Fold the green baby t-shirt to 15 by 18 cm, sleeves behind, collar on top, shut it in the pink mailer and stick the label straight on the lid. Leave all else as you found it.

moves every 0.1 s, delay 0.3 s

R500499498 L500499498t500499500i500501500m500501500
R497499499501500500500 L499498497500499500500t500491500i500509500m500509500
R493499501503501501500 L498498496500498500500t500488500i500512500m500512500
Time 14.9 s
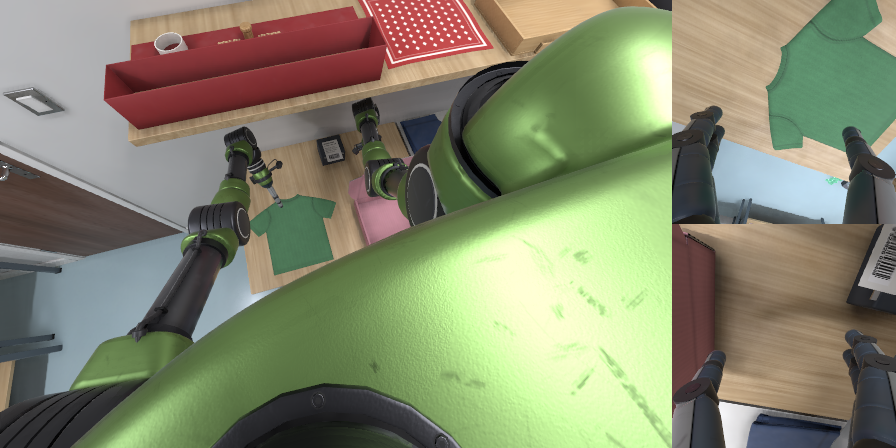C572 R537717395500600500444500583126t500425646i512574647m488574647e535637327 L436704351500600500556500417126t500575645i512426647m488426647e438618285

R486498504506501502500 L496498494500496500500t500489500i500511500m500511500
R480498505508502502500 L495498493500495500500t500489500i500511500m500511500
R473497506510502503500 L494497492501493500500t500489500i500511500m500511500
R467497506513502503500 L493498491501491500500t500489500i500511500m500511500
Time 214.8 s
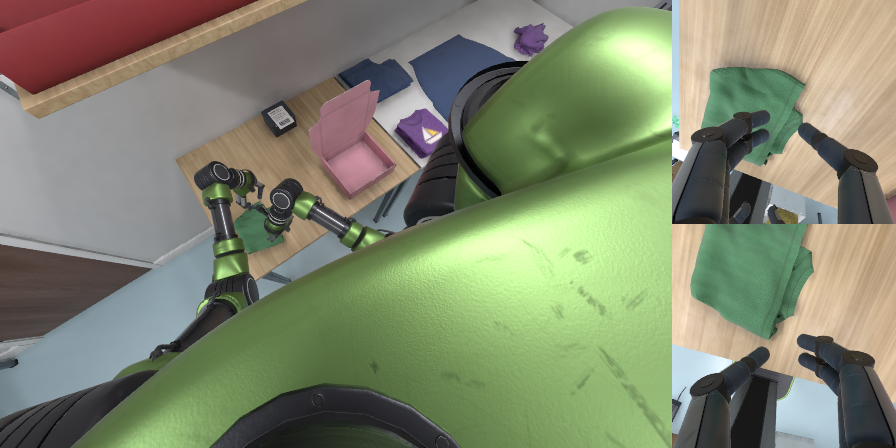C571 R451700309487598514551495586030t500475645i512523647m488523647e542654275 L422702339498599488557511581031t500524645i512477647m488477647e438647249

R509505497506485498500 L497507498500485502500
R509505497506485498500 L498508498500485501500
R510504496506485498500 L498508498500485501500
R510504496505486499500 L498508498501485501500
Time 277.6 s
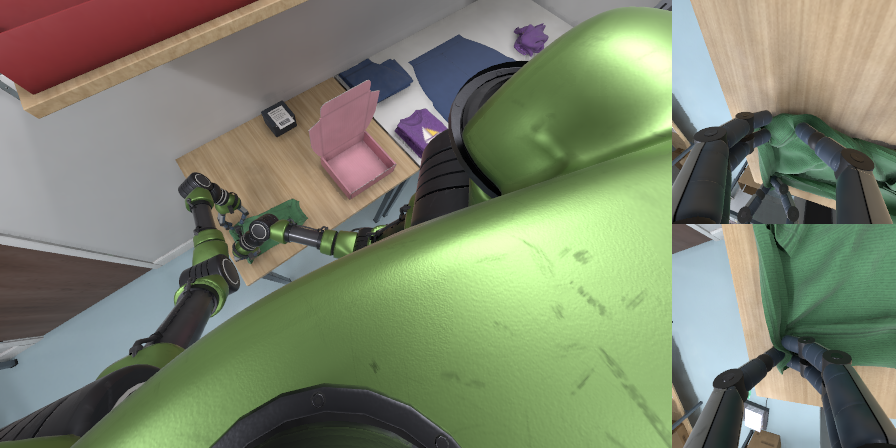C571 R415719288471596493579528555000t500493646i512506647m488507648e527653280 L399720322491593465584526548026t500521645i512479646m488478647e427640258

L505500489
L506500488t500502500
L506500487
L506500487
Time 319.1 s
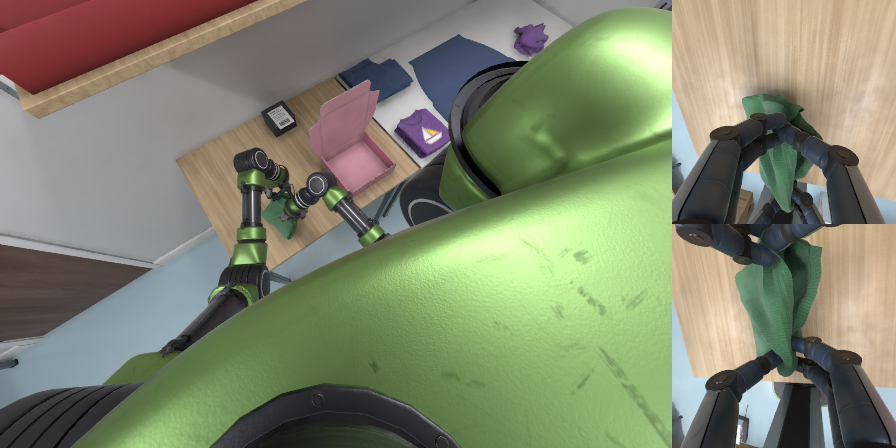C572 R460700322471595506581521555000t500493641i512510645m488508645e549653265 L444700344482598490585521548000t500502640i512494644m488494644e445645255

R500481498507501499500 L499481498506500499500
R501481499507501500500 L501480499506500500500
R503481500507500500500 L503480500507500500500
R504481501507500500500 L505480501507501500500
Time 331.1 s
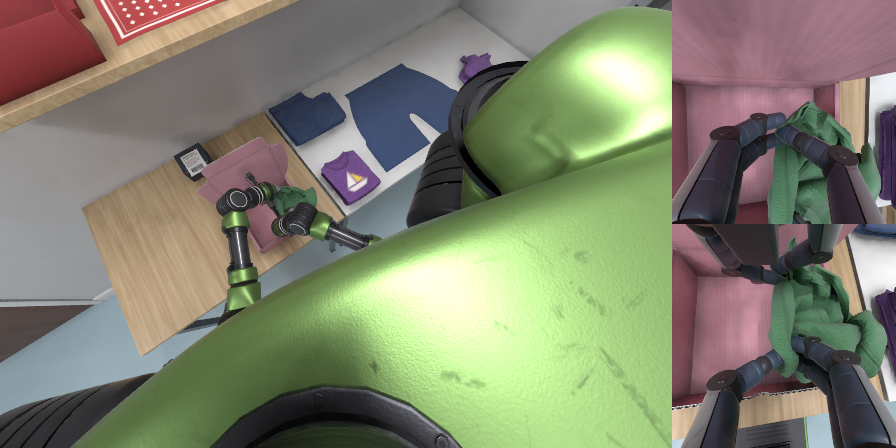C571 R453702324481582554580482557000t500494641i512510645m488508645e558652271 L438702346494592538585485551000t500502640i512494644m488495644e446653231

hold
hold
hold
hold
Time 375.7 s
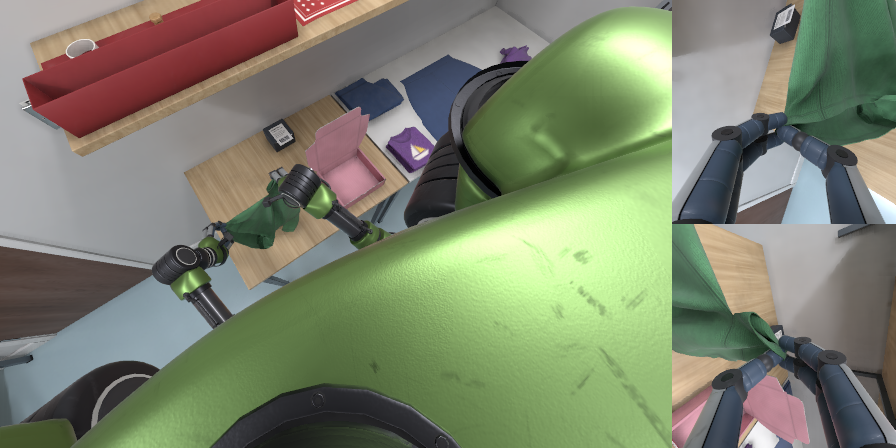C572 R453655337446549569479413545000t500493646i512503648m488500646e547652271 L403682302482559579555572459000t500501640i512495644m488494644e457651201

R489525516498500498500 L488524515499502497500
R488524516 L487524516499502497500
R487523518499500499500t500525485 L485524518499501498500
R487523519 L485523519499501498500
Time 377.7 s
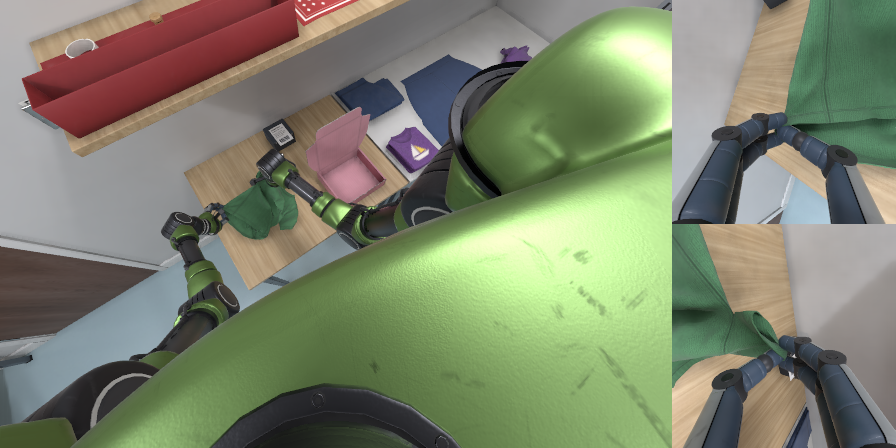C572 R426700374450557565473418551000t500493645i512503648m488500646e516648293 L377722336492564576561564453000t500501640i512495644m488494644e424645240

hold
hold
hold
hold
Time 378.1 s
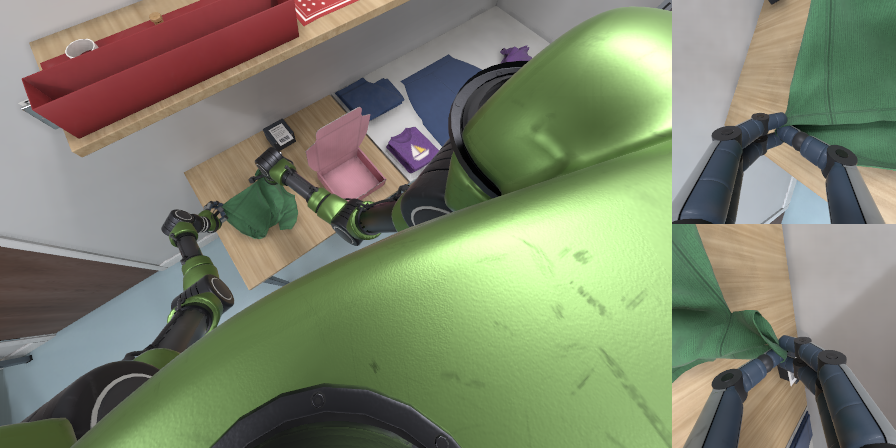C572 R423703378450557565473419552000t500493645i512503648m488499646e513646296 L375724338491564576560564453000t500501640i512495644m488494644e421643243

hold
L501499500
L502499500
hold
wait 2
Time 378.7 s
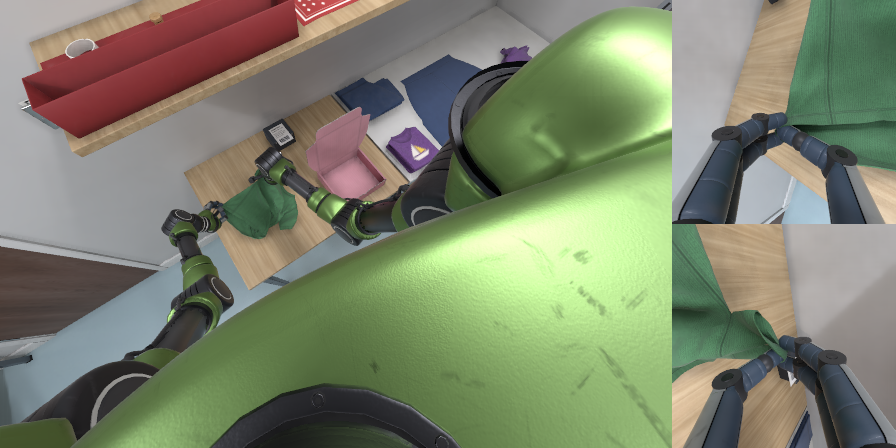C572 R423703378450557565473419552000t500493645i512503648m488499646e513646296 L375724339491564576560564452000t500501640i512495644m488494644e421643244

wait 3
L501498499
Re499503502 Le500504500
Re499506501 Le501507499
Re499509501 Le501511498
Re499511501 L500498500e502512498
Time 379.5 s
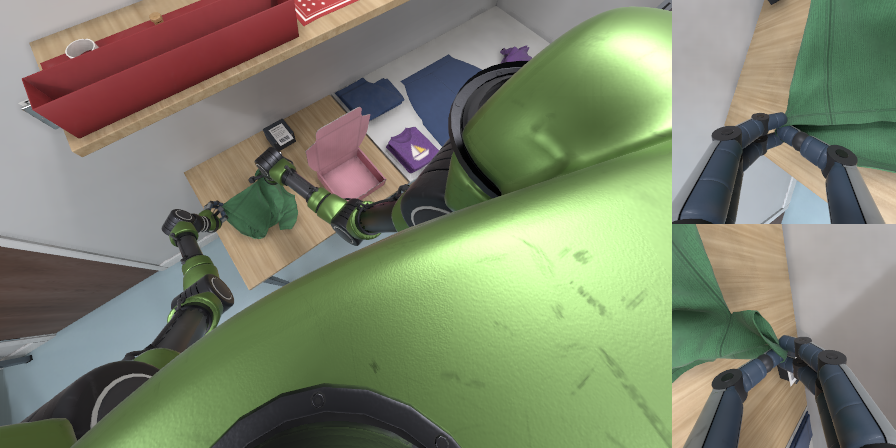C572 R423703378450557565473419552000t500493645i512503648m488499646e513646296 L375724339491564576560564453000t500501640i512495644m488494644e421643244

Re499513501 Le502514498
R501498500e499514501 Le502517497
Re499516501 Le503519497
Re499518501 Le503521497
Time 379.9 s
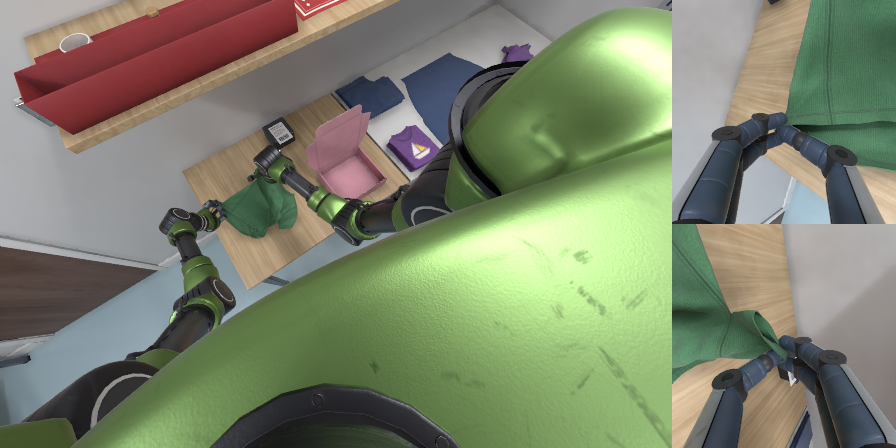C572 R420701381451557565474419552000t500493645i512503648m488499646e510647298 L372722343492564576560564452000t500501640i512495644m488494644e418645246

Re499519501 Le503522497
Re498521502 Le503523497
Re498522502 Le502525497
Re497523503 Le502526498
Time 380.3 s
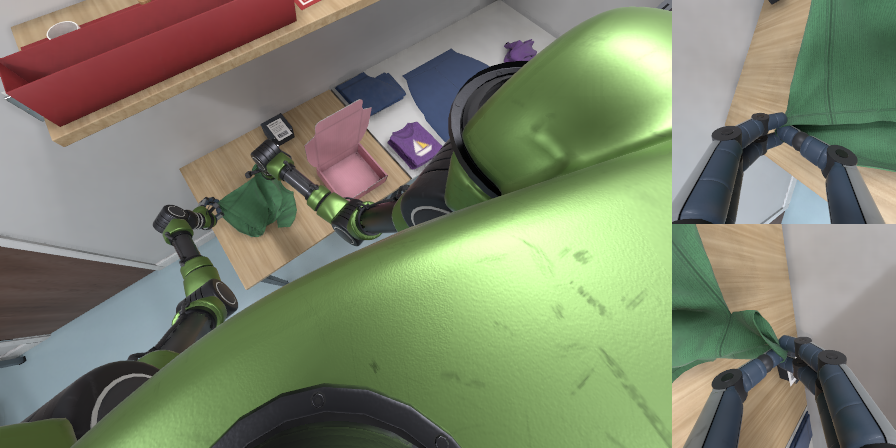C572 R425699376450557565473419552000t500493645i512503648m488499646e515651294 L376719337491564576560564452000t500501640i512495644m488494644e425649239

Re497524503 Le502526498
Re496523503 Le501526499
Re496523504 Le501526499
Re496523504 Le500525500
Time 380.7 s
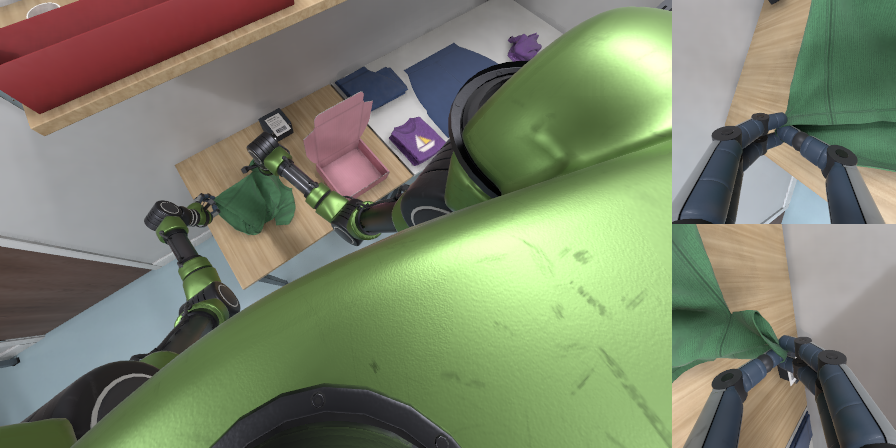C572 R427687379450558564473419551000t500493645i512503648m488499646e517647298 L379707340491564576560564453000t500501640i512495644m488494644e429646241

Re495523504 Le500525500
Re495522505 Le499525501
Re494522505 Le499525501
Re494522505 Le498524502
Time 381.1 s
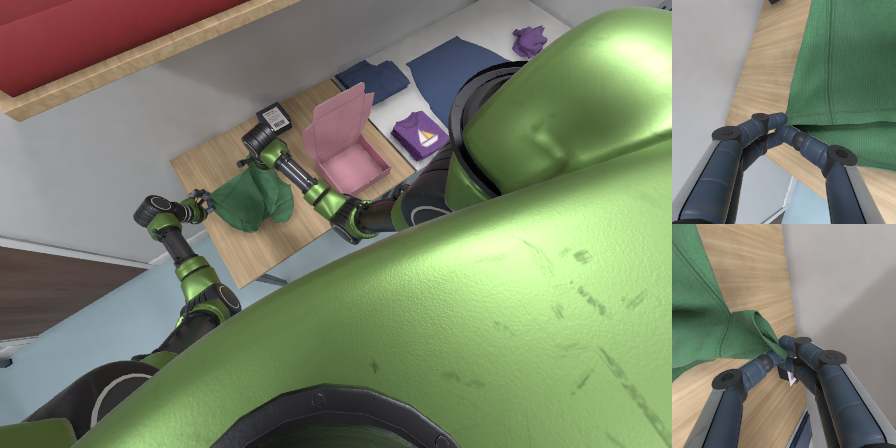C572 R425679376450557565474419552000t500493645i512503648m488499646e514648294 L377699337492564576560564452000t500501640i512495644m488494644e426648237

Re494522506 Le498524502
Re493521506 Le498524503
Re493521506 Le497524503
Re493521506 Le497523504
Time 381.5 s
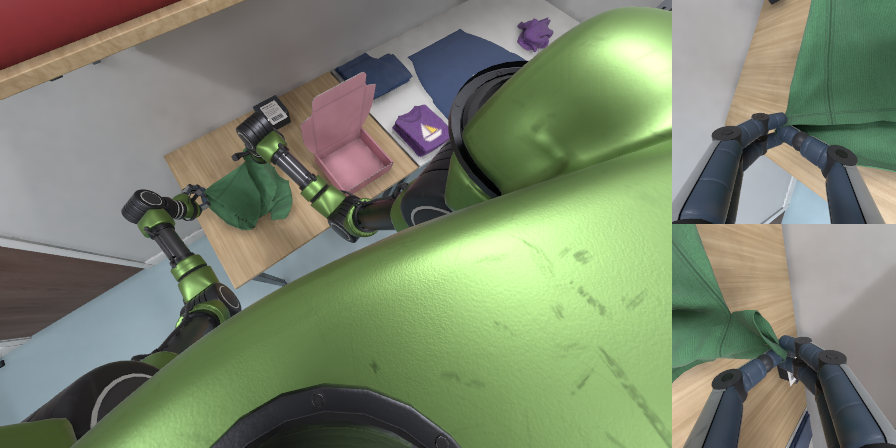C571 R424669383450557565474419552000t500493645i512503648m488499646e512646303 L376689345492564576560564452000t500501640i512495644m488494644e426646244

Re492520507 Le497523504
Re492520507 Le496523504
Re492520507 Le496523505
R501500499e492518507 Le496521505
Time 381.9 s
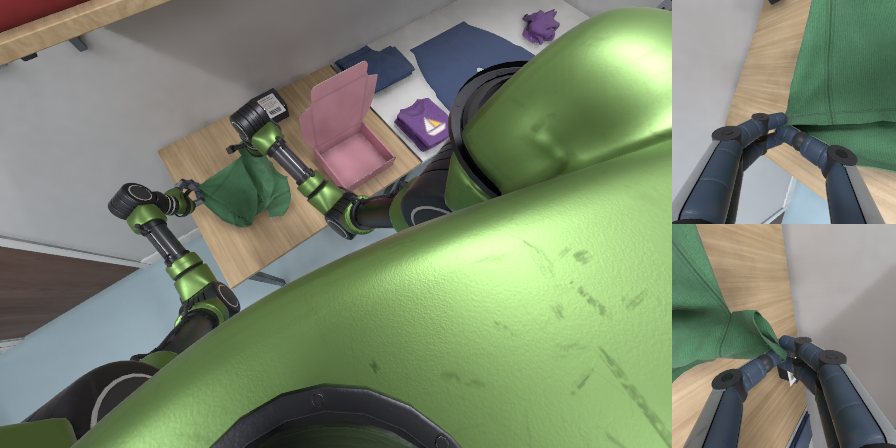C572 R423655382450557565474419552000t500493645i512503648m488499646e508640303 L375676343492564576560564452000t500501640i512495644m488494644e424642244

Re493515506 Le496517505
Re494512506 Le497514504
Re495510505 L501500499e497511503
Re496508504 Le498509503
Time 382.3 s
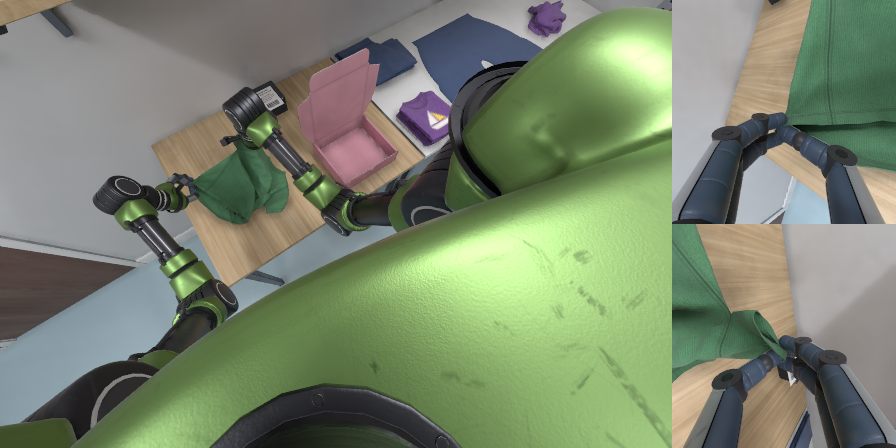C572 R424652377450557565474419552000t500493645i512503648m488499646e507644300 L376672338492564576560564452000t500501640i512495644m488494644e424646240

hold
Re497504503 L501500500e498505502
Le499504502
hold
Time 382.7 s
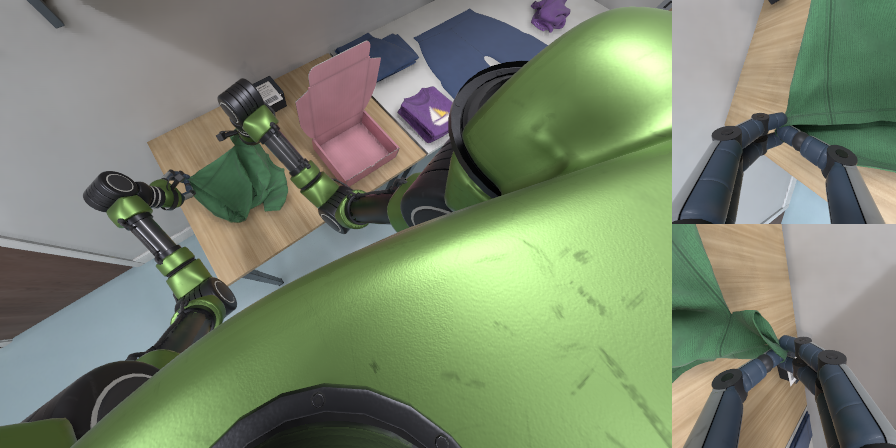C572 R425649383449557564473419551000t500493645i512503648m488499646e507645309 L377669343491564576561564453000t500501640i512495644m488494644e425648247

hold
hold
hold
R498503502499500500500 L499502502
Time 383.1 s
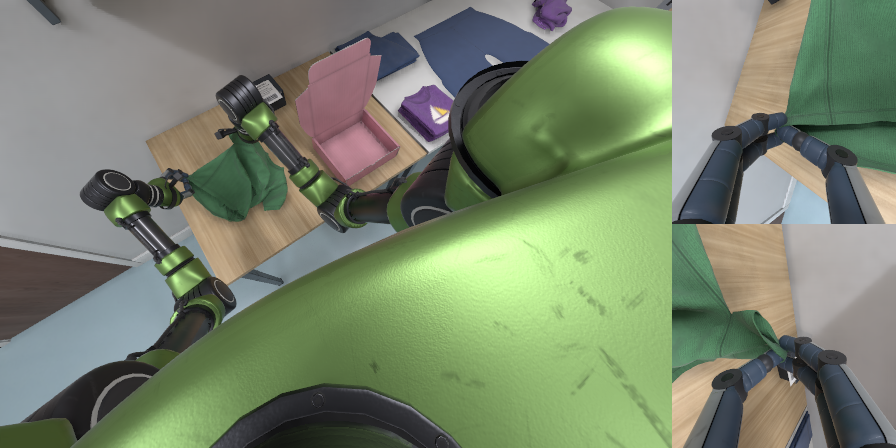C572 R425644382450557565473419552000t500493645i512503648m488499646e505642308 L377665343491564576560564453000t500501640i512495644m488494644e424645246

R496506506 L497504504
R493510511498500499500 L494508508499500499500
R490514515 L491511512498500499500
R486518520498500498500 L489513515497500499500
R484521523497500498500 L487515517497501499500
R483522525497500498500 L487515517497501499500
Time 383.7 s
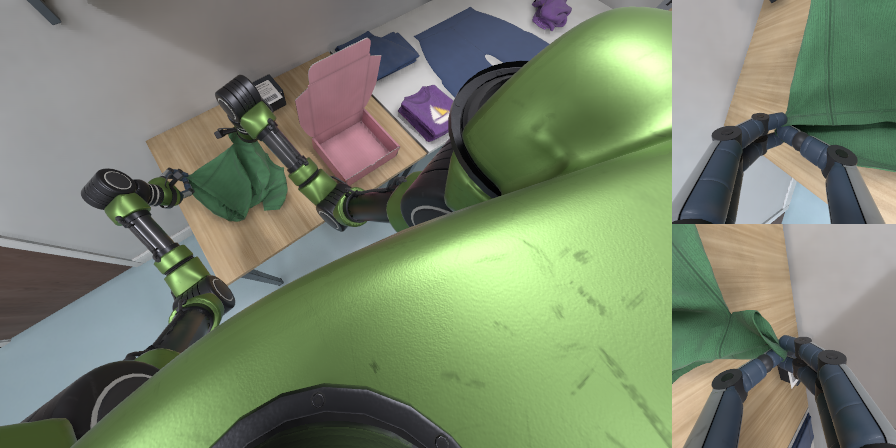C572 R424645383450558564473419552000t500493645i512503648m488499646e504641309 L376665344491564576560564453000t500501640i512495644m488494644e423644247

R483522524497500498500 L486515517497500499500
R483522524497500498500 L487513517497500499500
R483521524497500498500 L488512516497500499500
R483521524497500498500 L489511515497500499500
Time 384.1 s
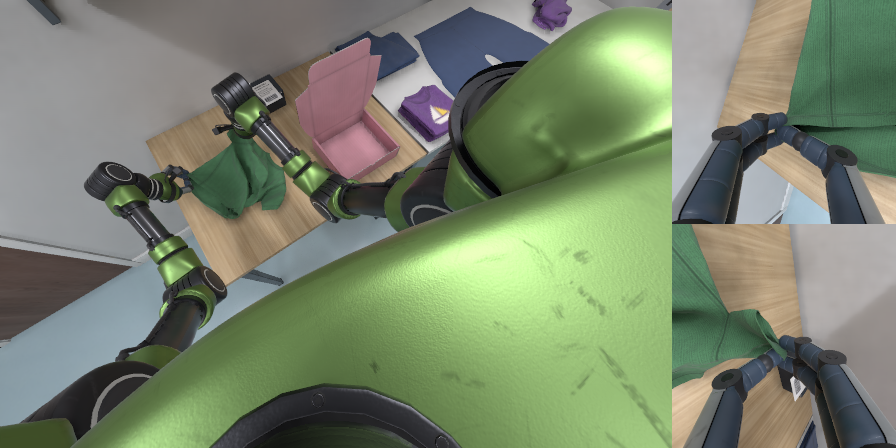C572 R418652391452561562471422555000t500493645i512503648m488499646e500636314 L371671349493567574561561450000t500501640i512495644m488494644e419640253

R483520524497500498500 L489510514497500500500
R484520524497500498500 L489509514497500500500
R484519523497500498500 L490508513497500500500
R486518520497499498500 L491506512497500500500
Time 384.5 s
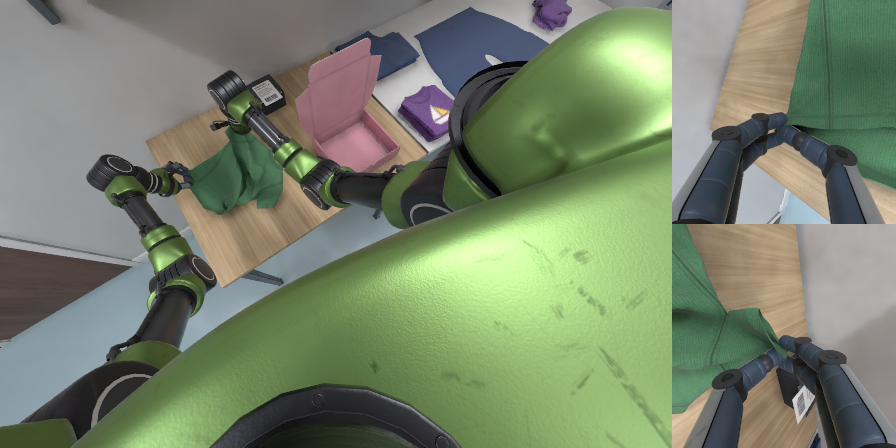C572 R411662401454565560469425558000t500494645i512503648m488499646e494630320 L366677356495570571562558447000t500501640i512495644m488494644e414635259

R488514517497499498500 L493505509
R492511512 L495503506498500500500
R495507508499500499500 L497502504
hold
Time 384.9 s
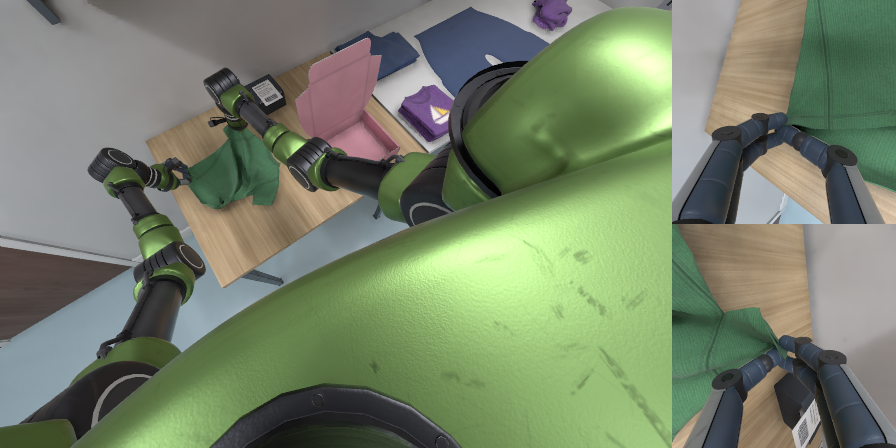C572 R405669409456569557467428561000t500494645i512503648m488499646e487618328 L362680361495573568562556445000t500501640i512495644m488494644e409628265

R500500501
hold
hold
hold
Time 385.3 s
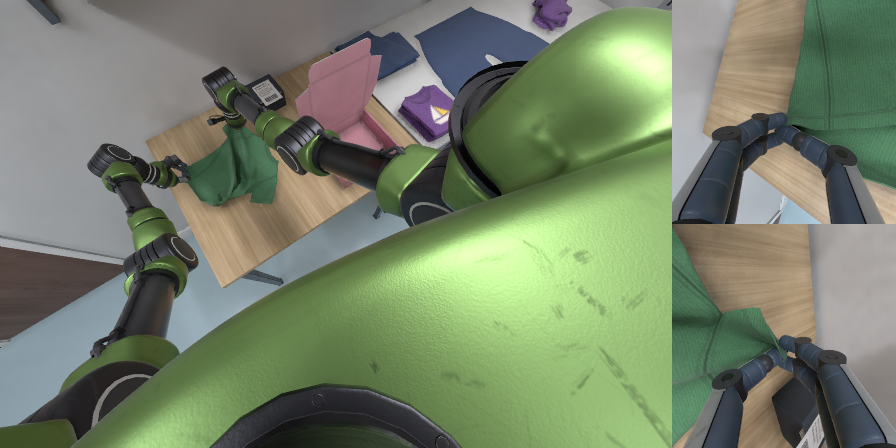C572 R402673413456571556465430562000t500494645i512503648m488499646e483609333 L361681363495574567562555444000t500501640i512495644m488494644e407625268

hold
hold
R502498498
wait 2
R502498499
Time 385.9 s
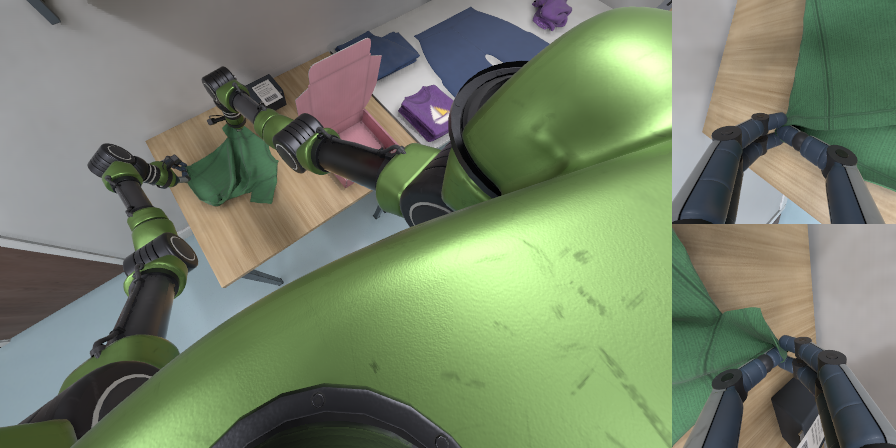C572 R402673413456571556465430562000t500494645i512503648m488499646e483608334 L360681363495574567562555444000t500501640i512495644m488494644e407625268

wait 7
R502501497
R503504496
R503508495
R504510494
